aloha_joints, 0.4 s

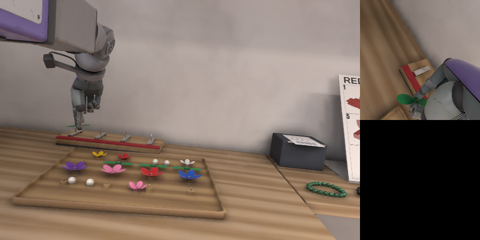R joints -9 88 145 19 -56 -34, 748 175 79, 0 -1 -100, 80 59 -1, 0, tips 15 39 122, 16 61 122, 7 33 73, -8 29 66, -17 31 59. Torso joints 627. Base. Camera 107 -205 225, 97 18 -16, 20 -98 9
[-0.157, 1.529, 0.145, 0.336, -0.970, -0.593, 0.00, 0.015, 0.039, 0.122, 0.016, 0.061, 0.122, 0.007, 0.033, 0.073, -0.008, 0.029, 0.066, -0.017, 0.031, 0.059, 0.627, 0.000, 0.000, 0.000]

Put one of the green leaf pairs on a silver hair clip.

[-0.150, 1.532, 0.207, 0.498, -1.105, -0.933, 0.00, 0.016, 0.047, 0.119, 0.017, 0.056, 0.121, 0.007, 0.033, 0.073, -0.008, 0.029, 0.066, -0.016, 0.031, 0.060, 0.627, 0.000, 0.000, 0.000]
